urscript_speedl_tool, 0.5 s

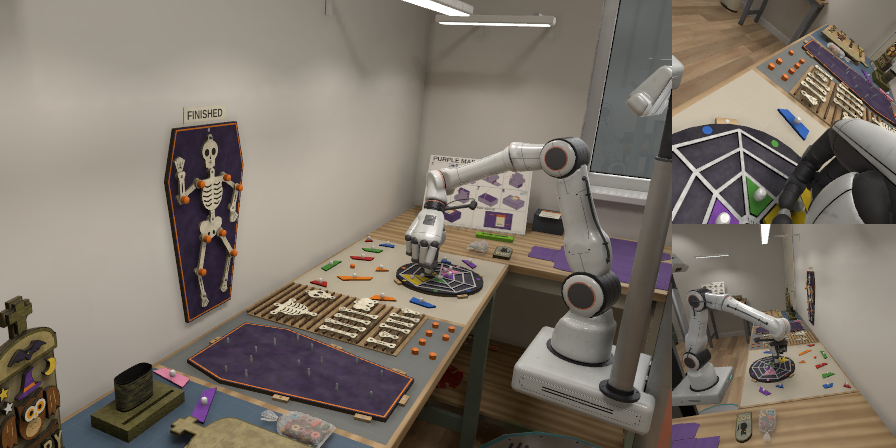R 319 618 1629, 1 100 0, -39 1 -92, 0, tips 25 52 154, 26 80 157, 9 64 89, -14 60 79, -31 59 73. Base. Camera 641, 1 28 96, 100 -5 0

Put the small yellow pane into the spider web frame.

speedl(in_tool([0.001, 0.000, 0.028, 0.00, 0.00, 0.00]), a=5)
rq_move(255)
set_thumb([0.000, 0.000, 0.000])
set_index([0.000, 0.000, 0.000])
set_middle([0.000, 0.000, 0.000])
set_ring([0.000, 0.000, 0.000])
set_little([0.000, 0.000, 0.000])
set_base([0.000, 0.000, 0.000])
